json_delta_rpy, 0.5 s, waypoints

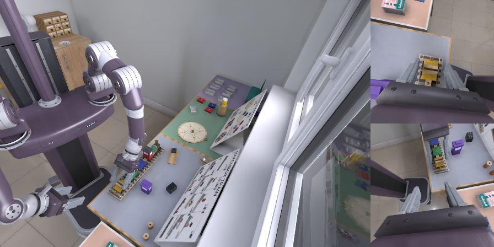R 355 -133 161, -12 67 -73, 98 18 0, 62. L 364 39 62, 13 -63 -77, -98 -21 0, 62. Base. Camera 848 -166 891, -44 59 -68, 74 67 9

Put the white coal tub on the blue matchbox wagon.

{"right": {"position": {"x": -22.6, "y": 114.4, "z": 10.0}, "rotation": {"roll": 0.2, "pitch": 0.1, "yaw": 5.6}}, "left": {"position": {"x": -53.7, "y": 59.3, "z": 60.0}, "rotation": {"roll": -5.1, "pitch": -1.2, "yaw": 7.5}}}
